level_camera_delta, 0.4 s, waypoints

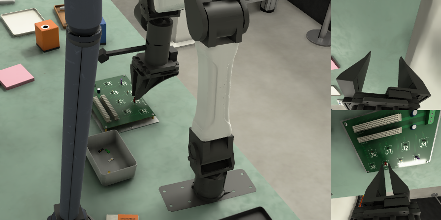R -13 750 975, -3 100 -2, -45 0 89, 14. L -526 678 829, 2 100 -5, -95 1 -32, 75. Camera 1640, 5 63 77, 100 -8 0

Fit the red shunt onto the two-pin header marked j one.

R496465500502500495516 L500500500
